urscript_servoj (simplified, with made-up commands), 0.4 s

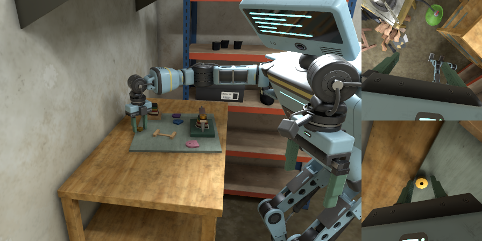R joints 118 32 -86 43 -94 88 -105, 681 -371 27, 0 0 -100, -90 -44 0, 45. L joints 14 116 33 106 118 -95 29, 429 418 244, 0 0 -100, 0 -100 0, 110. Torso joints 333. Base. Camera 786 801 575, -23 -89 -40, -97 25 0
right: servoj([2.0565, 0.5567, -1.5035, 0.7566, -1.6333, 1.5445, -1.8269])
right: rq_move(151)
left: servoj([0.2518, 2.0297, 0.5760, 1.8587, 2.0559, -1.6535, 0.5107])
left: rq_move(0)
set_torso([0.333])
set_base([0.000, 0.000, 0.0000])

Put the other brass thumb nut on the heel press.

right: servoj([2.0566, 0.5564, -1.5034, 0.7557, -1.6332, 1.5447, -1.8273])
right: rq_move(209)
